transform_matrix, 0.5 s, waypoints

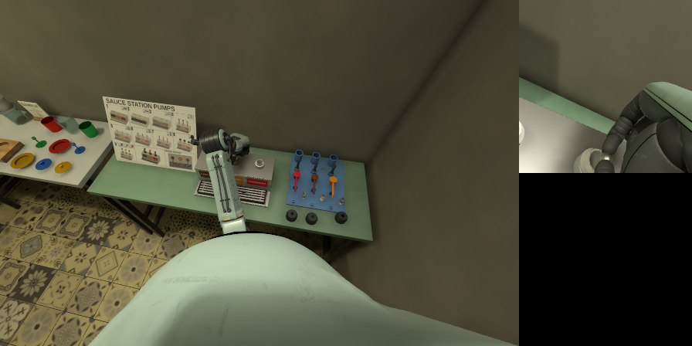R 659 8 143, 0 0 -100, 83 -55 0, 1, tips 22 41 129, 24 69 131, 8 53 79, -13 50 70. Base. Head -8 56. Camera 101 -10 845, 55 -8 -83, -14 -99 0
matrix: 0.550 0.835 -0.001 0.659 0.835 -0.550 -0.005 0.008 -0.004 0.002 -1.000 0.143; gripper: 0.001; thumb: 0.022 0.041 0.129; index: 0.024 0.069 0.131; middle: 0.008 0.053 0.079; ring: -0.013 0.050 0.070
base: 0.000 0.000 0.000
head: -0.141 0.977

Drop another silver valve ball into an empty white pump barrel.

matrix: 0.547 0.837 0.000 0.660 0.837 -0.547 -0.001 0.011 -0.001 0.001 -1.000 0.141; gripper: 0.000; thumb: 0.023 0.044 0.127; index: 0.025 0.065 0.129; middle: 0.008 0.053 0.078; ring: -0.013 0.050 0.069
